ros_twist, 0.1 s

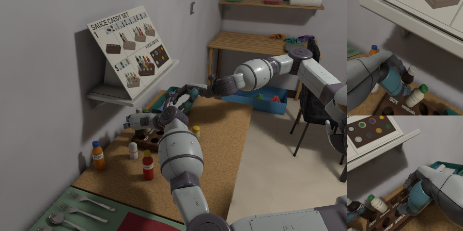R 861 -253 139, 58 58 -57, 71 -71 1, 58, tips 21 18 153, 30 97 155, 6 97 155. L 972 -48 135, 46 -67 -58, -82 -57 1, 35, tips 21 -28 153, 30 -82 154, 6 -85 154. Base. Camera 487 792 768, 30 -79 -53, -94 -35 0

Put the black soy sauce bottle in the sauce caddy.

right_twist: {linear: {x: 0.000, y: 0.000, z: 0.000}, angular: {x: 0.00, y: 0.00, z: 0.00}}
right_gripper: {position: 0.059}
right_thumb: {thumb_x: 0.000, thumb_y: 0.000, thumb_z: 0.000}
right_index: {index_x: 0.000, index_y: 0.000, index_z: 0.000}
right_middle: {middle_x: 0.000, middle_y: 0.000, middle_z: 0.000}
left_twist: {linear: {x: 0.007, y: -0.004, z: -0.036}, angular: {x: 0.00, y: 0.00, z: 0.00}}
left_gripper: {position: 0.021}
left_thumb: {thumb_x: 0.000, thumb_y: 0.000, thumb_z: 0.000}
left_index: {index_x: 0.000, index_y: 0.000, index_z: 0.000}
left_middle: {middle_x: 0.000, middle_y: 0.000, middle_z: 0.000}
cmd_vel: {linear: {x: 0.000, y: 0.000}, angular: {z: 0.00}}
